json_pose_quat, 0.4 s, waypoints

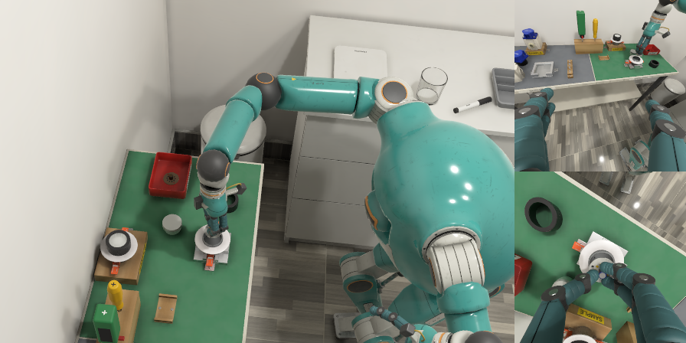R 561 -26 883, -1 1 -100, -32 95 1, 1, tips 0 -10 145, 12 7 146, -12 9 147. L 295 384 1034, 71 -40 -58, -46 -89 5, 126, tips 0 75 145, 12 -74 147, -12 -74 147. Base. Camera 673 905 2305, -14 -60 -79, -99 14 6
{"right": {"position": [0.561, -0.026, 0.883], "rotation": [0.002, 0.164, -0.987, -0.006], "gripper": 0.001, "thumb": [0.000, -0.010, 0.145], "index": [0.012, 0.007, 0.146], "middle": [-0.012, 0.009, 0.147]}, "left": {"position": [0.295, 0.384, 1.034], "rotation": [0.131, 0.866, -0.200, 0.440], "gripper": 0.126, "thumb": [0.000, 0.075, 0.145], "index": [0.012, -0.074, 0.147], "middle": [-0.012, -0.074, 0.147]}, "base": [0.000, 0.000, 0.000]}

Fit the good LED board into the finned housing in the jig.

{"right": {"position": [0.562, -0.026, 0.865], "rotation": [0.002, 0.164, -0.986, -0.005], "gripper": 0.000, "thumb": [0.000, -0.008, 0.144], "index": [0.012, 0.005, 0.145], "middle": [-0.012, 0.006, 0.145]}, "left": {"position": [0.295, 0.383, 1.034], "rotation": [0.130, 0.866, -0.200, 0.438]}, "base": [-0.001, 0.000, 0.000]}
